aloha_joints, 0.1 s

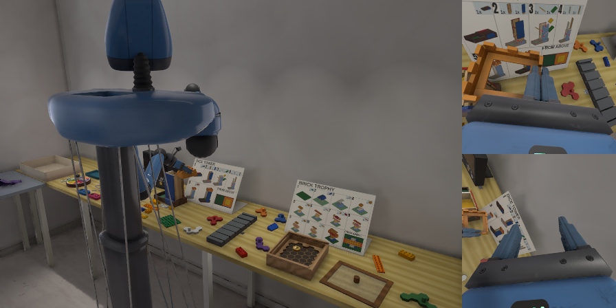R joints -41 74 61 -14 -83 133, 703 256 635, 74 32 -59, 67 -27 69, 70. L joints 25 18 97 40 -79 137, 648 325 267, 71 -36 -60, -43 -90 4, 6. Torso joints 747. Base. Camera -778 -876 881, 82 51 -26, 53 -85 -1
[0.435, 0.319, 1.696, 0.698, -1.382, 2.385, 0.06, -0.718, 1.299, 1.060, -0.249, -1.452, 2.330, 0.74, 0.747, 0.000, 0.000, 0.000]

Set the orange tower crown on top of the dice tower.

[0.475, 0.381, 1.691, 0.639, -1.404, 2.469, 0.00, -0.719, 1.301, 1.056, -0.250, -1.450, 2.330, 0.74, 0.747, 0.000, 0.000, 0.000]
